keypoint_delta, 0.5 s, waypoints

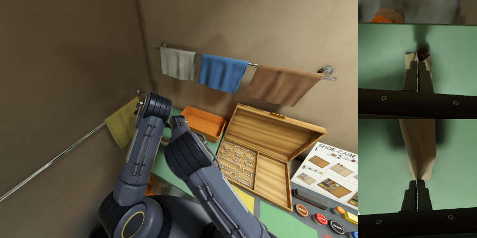R -6 658 408, -1 100 0, 55 1 84, 2. L -201 665 534, 0 100 0, 54 0 84, 2. Base. Head 15 45. Camera 736, 0 71 70, 100 0 0

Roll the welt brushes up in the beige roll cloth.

R525498537497500497502500505 L523498536502499504497499496 B500500500 E501500
